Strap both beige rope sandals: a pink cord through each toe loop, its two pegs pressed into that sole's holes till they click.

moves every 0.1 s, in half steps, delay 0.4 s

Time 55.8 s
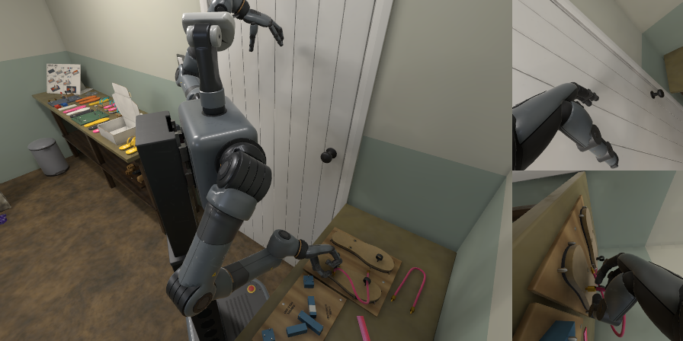C536 R563702380554565446581477554008t517529608i525564609m506543575r487540567e459644332 L510549529518594527402518503096t517513622i529394623m506393625r482393621e426578534

hold
hold
R498500499499500502500
hold
hold
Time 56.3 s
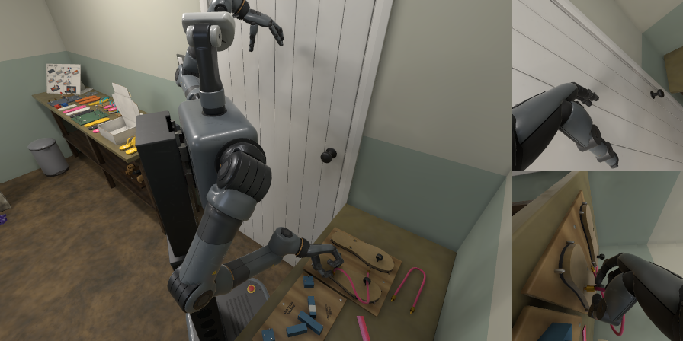C536 R564702379551564443583479551008t517529608i525563609m506543575r487540567e459646335 L510549529518594527402518503096t517513622i529394623m506393625r482393621e426578534

Rt500502500i500497500
Rt500505500i499495500
Ri499495500
Ri499495500
Rt500502500i499495500
Rt500502500i499494500
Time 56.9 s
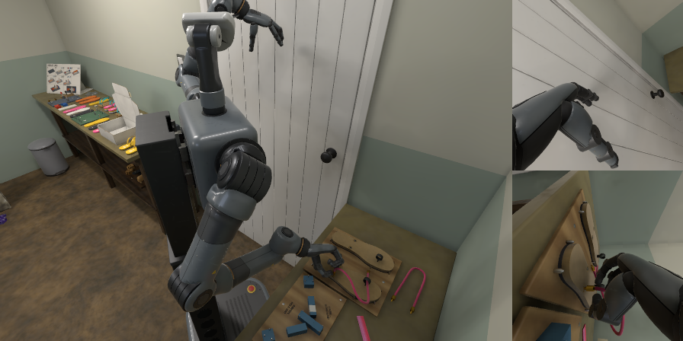C536 R564702379551564443583480551005t517531608i525561609m506543575r487540567e458646335 L510549529518594527402518503096t517513622i529394623m506393625r482393621e426578534

Rt500503500i500494500
Rt500504499i500500499
Rt500505499
Rt500506499
hold
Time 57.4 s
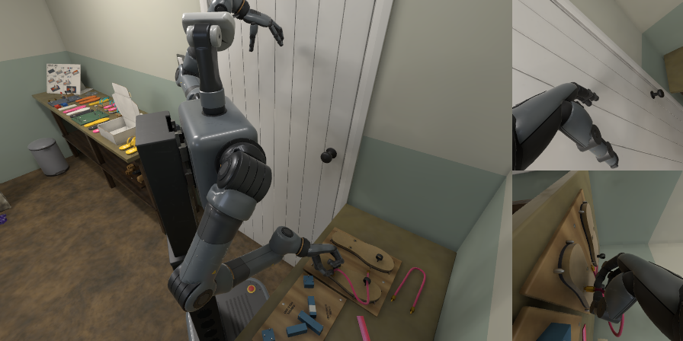C536 R564702379551564443583480551000t517534608i525555610m506543575r487540567e458646335 L510549529518594527402518503096t517513622i529394623m506393625r482393621e426578534

Rt500505499
Rt500500499
Rt501503498i500496498m500500499r500500499
Rt501505497i499493497m500500497r500500497
Rt501507496i499492496
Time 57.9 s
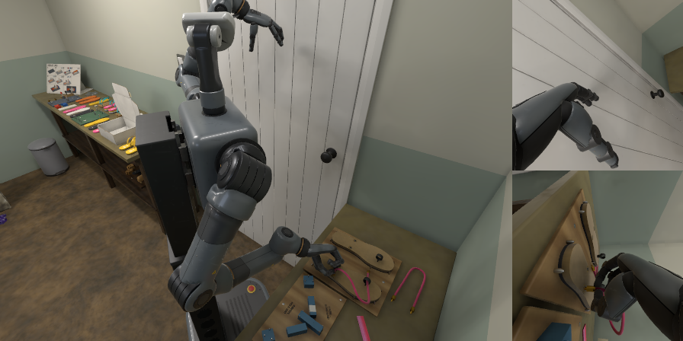C536 R564702379551564443583480551000t517538608i525557610m506543575r487540567e458646335 L510549529518594527402518503096t517513622i529394623m506393625r482393621e426578534

Rm500500497r500500497
Rm500500497r500500497
Rm500500497r500500497
Rm500500497r500500497
Rm500500497r500500497
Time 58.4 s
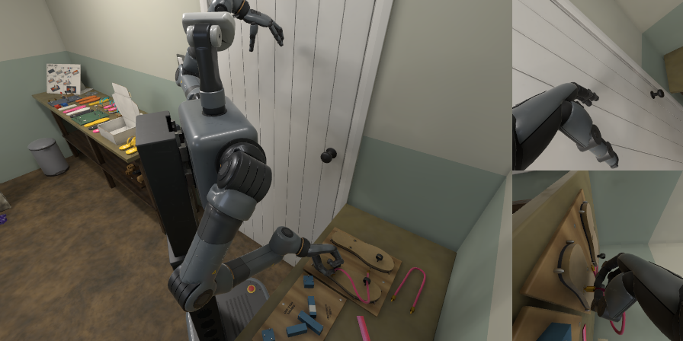C536 R564702379551564443583480551000t517538608i525556610m506544572r487540564e458646335 L510549529518594527402518503096t517513622i529394623m506393625r482393621e426578534

hold
Rt501505497i499495497m500500501r500500501
Rt501500499i500499499m500500505r500500505
Rt500497499i500501499m500500506r500499506
Ri500502500m500500506r500500506
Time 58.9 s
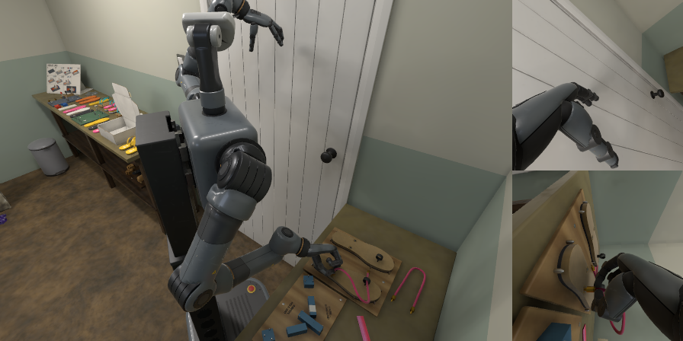C536 R564702379551564443583480551000t517538608i525556609m506544568r487540560e458646335 L510549529518594527402518503096t517513622i529394623m506393625r482393621e426578534

hold
Rt501499500i500501500
R502500501
R503498500
R503498500
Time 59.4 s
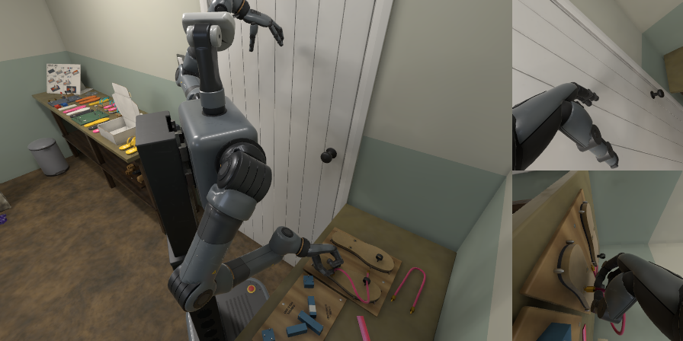C536 R564702379551564443583480551000t517535607i525557609m506543575r487540566e458646335 L510549529518594527402518503096t517513622i529394623m506393625r482393621e426578534

R503500500
R506500499
R506498499t499501501
hold
hold
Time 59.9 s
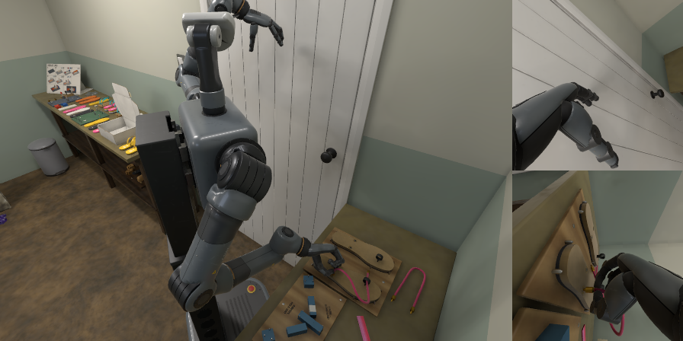C536 R564702379551564443583480551000t518535607i525558609m506543575r487540567e459646336 L510549529518594527402518503096t517513622i529394623m506393625r482393621e426578534

hold
hold
hold
Rt500505499i499495500
hold
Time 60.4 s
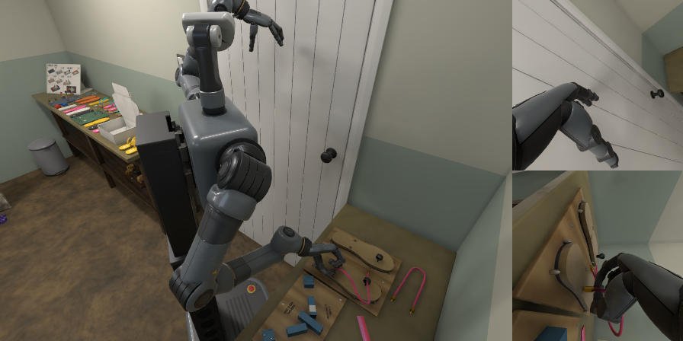C536 R565701379551564443583480551000t517535608i525558609m506543575r487540567e459646336 L510549529518594527402518503096t517513622i529394623m506393625r482393621e426578534

hold
Rt500501499i500499499
Rt501504498i500496498m500500499r500500499
Rt501507496i500494496m500500497r500500497
Rt501508496i499493496
Rm500500497r500500497
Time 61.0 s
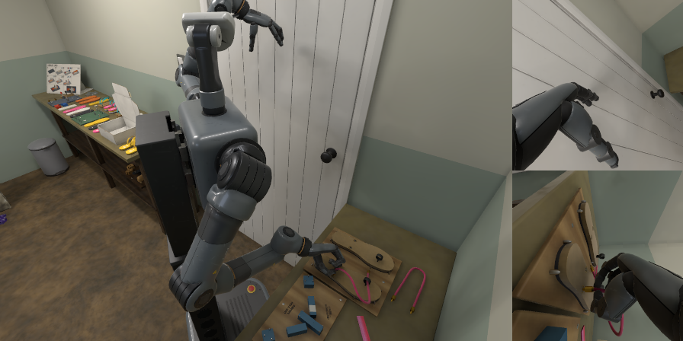C536 R565701379551564443583480552000t517536609i525555610m506543575r487540567e459646336 L510549529518594527402518503096t517513622i529394623m506393625r482393621e426578534

Rm500500497r500500497
Rm500500497r500500497
Rm500500497r500500497
Rm500500497r500500497
R500506500m500500497
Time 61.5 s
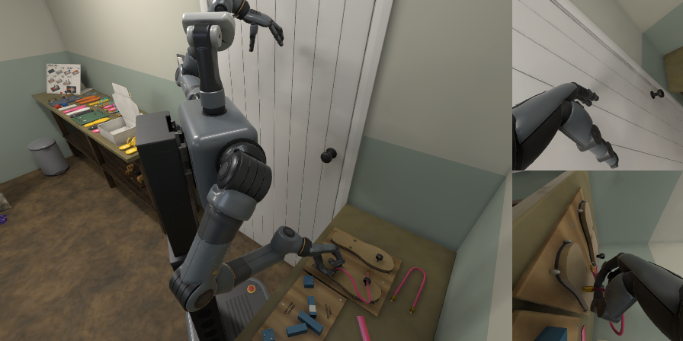C536 R565701379551564443583480551000t518536608i525554609m506544571r487540563e459646336 L510549529518594527402518503096t517513622i529394623m506393625r482393621e426578534

R499512502m500500497r500501497
R499514502500500500500m500500497
R498516499
R497518498m500501498r500501499
R497518498
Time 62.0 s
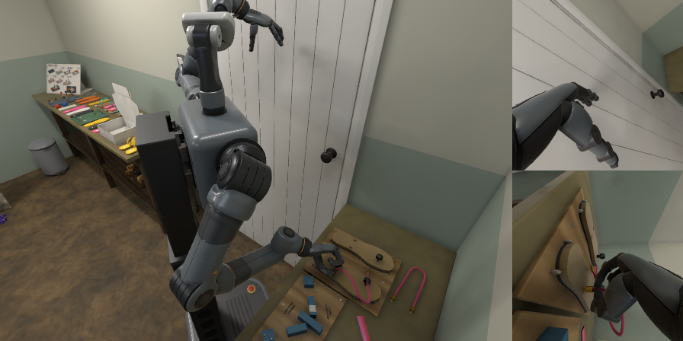C536 R565702379551564442583480552000t517537607i525555609m506544567r487540559e459646336 L510549529518594527402518503096t517513622i529394623m506393625r482393621e426578534

R498518496r500501499
R501520496r500501499
R502516497
R500518497
Rt504505499
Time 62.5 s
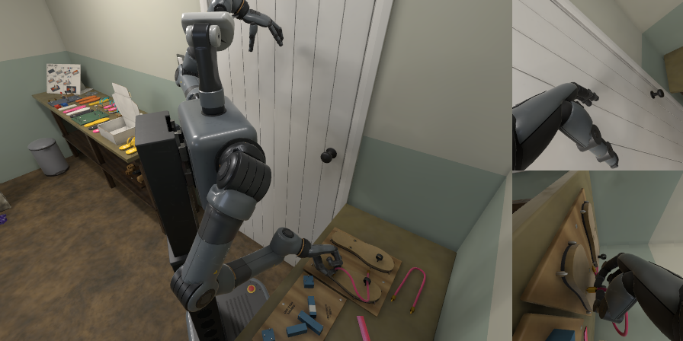C536 R565704379551564443583480551000t514538606i525555609m506545564r487542557e460647336 L509549529518594527402518503096t517513622i529394623m506393625r482393621e426578534

hold
hold
R501510498t504504500i500495498r500500501
R501506498t504499501i500501499m500499504r500499505
R497500500t504493502i501507501m500500506r500497507
R495492504t503491502i501509501m500498508r500499506
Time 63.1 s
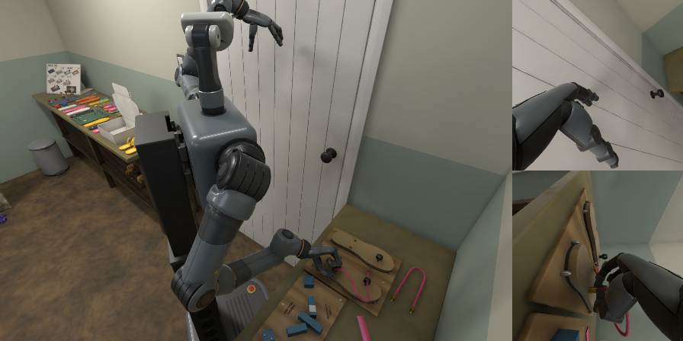C536 R565704379551564443583479551000t514538605i525555608m506545564r486543556e460647336 L509549529518594527402518503096t517513622i529394623m506393625r482393621e426578534

R493478510503500502500t502492501i501508501m500499507r500500506
R488468514510498507500t500496500i500504500m500500506r500500504
R488456514520498517500i500501500m500501503
R495448511530502523500
R511448505534516524500
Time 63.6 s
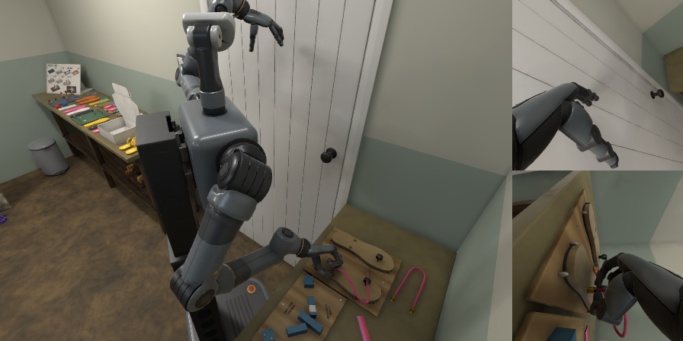C536 R564702380550565443584480551006t517530607i525563609m506543572r487541564e458646336 L510549529518594527402518503096t517513622i529394623m506393625r482393621e426578534

R527456500534532521500e519524528
R545474495525552513500e566548524
R558490490515568506500e602562532
R565504487508576503500e623562540
R567512488503580502500e640550544
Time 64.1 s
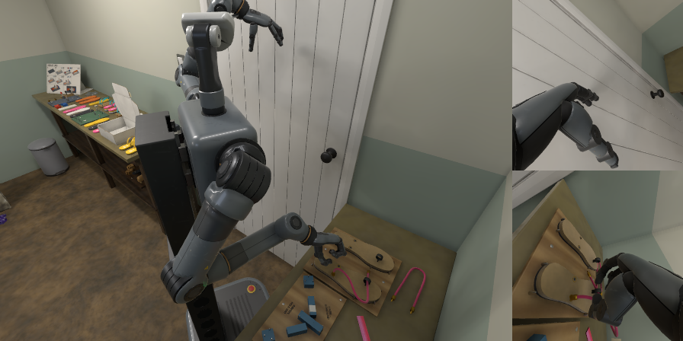C536 R564690383531586460592484537008t517529607i525564609m506544575r487540566e455646341 L509549529518594527402518503096t517513622i529394623m506393625r482393621e426578534

R568520489500584500500e645534548
R568526487498582499500e627520567
R560532488498570499500e595510577
R545542492500554500500e568500567
R528554495500536500500
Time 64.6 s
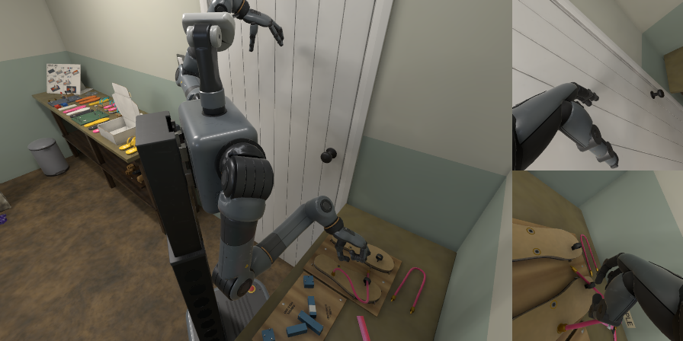C536 R580692380498591458593487466008t517529607i525564609m506544575r487540566e489660351 L510549529518594527402518503096t517513622i529394623m506393625r482393621e426578534

R515556496498520499500
R505536496498508499500
hold
R500502500
hold
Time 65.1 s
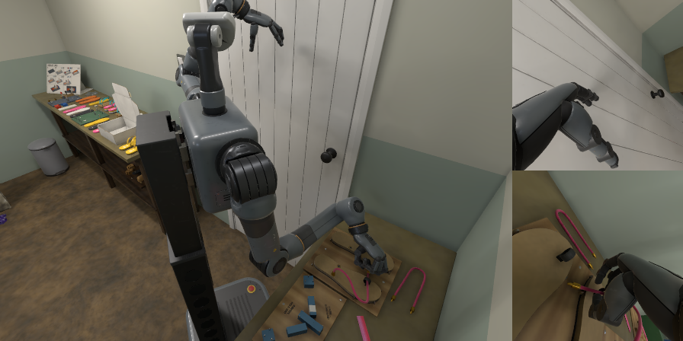C536 R591704378479590463568486428008t517529607i525564609m506544575r487540566e506660366 L510549529518594527402518503096t517513622i529394623m506393625r482393621e426578534

R500502500500502500500
R503508500500506500500
R507518500500508500500
R506520499500506500500
R504518498500504500500
R501512498
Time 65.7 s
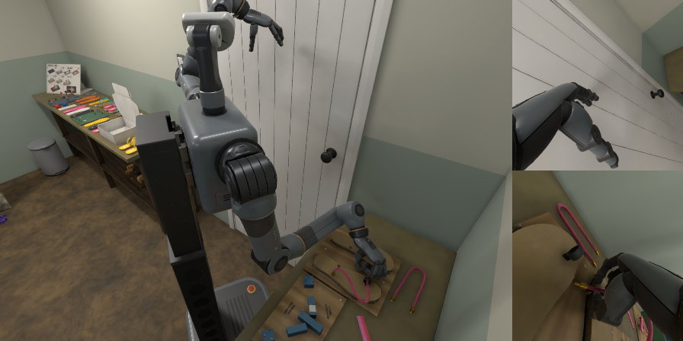C536 R591706378479591463567486427008t517529607i525564609m506544575r487540566e507660368 L510549529518594527402518503096t517513622i529394623m506393625r482393621e426578534

hold
hold
R500500500t500502501i500497500
Rt500505501i500495500
Ri500495500
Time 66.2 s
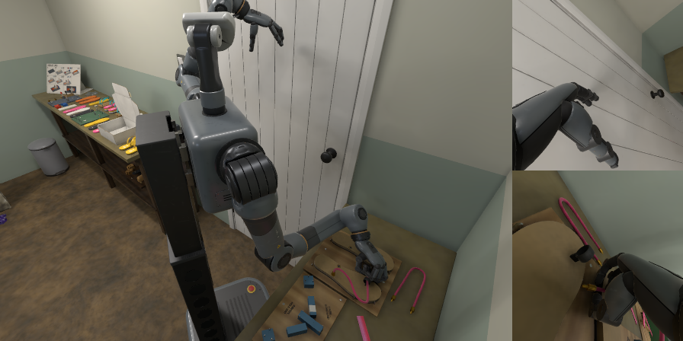C536 R592710378477590464563486424008t517529607i525564609m506544575r487540566e509660369 L510549529518594527402518503096t517513622i529394623m506393625r482393621e426578534

Ri500495500
Rt500498500i500495500
Rt500497499i500495500
Ri500495500
R500500500t500501499
Rt500504499i500498499m500500499
